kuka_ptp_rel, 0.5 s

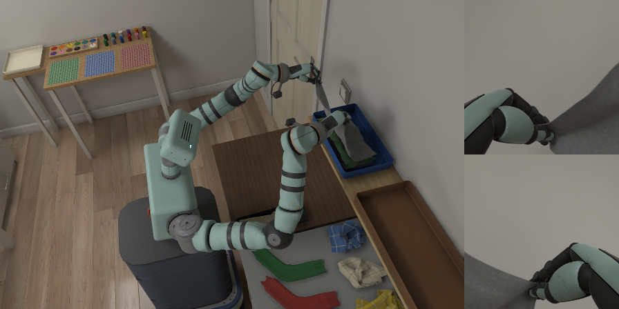R joints 106 51 -26 82 77 -86 69, 623 -137 1407, 62 40 -67, 74 0 68, 0, tips 12 35 105, 19 40 105, 3 38 106. L joints 113 35 -29 78 63 -107 76, 621 67 1400, 67 -9 -73, -74 1 -68, 0, tips 13 -37 105, 18 -44 106, 4 -37 104. Torso joints 202. Base. Camera 181 -884 2262, 8 64 -76, 97 -22 -9

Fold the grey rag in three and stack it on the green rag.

R: PTP_REL {A1 0.26, A2 0.07, A3 -0.04, A4 -0.04, A5 0.58, A6 -0.64, A7 0.36}
R: GRIP(0.4)
L: PTP_REL {A1 0.12, A2 -0.01, A3 0.14, A4 0.17, A5 0.47, A6 -0.64, A7 0.26}
L: GRIP(0.1)
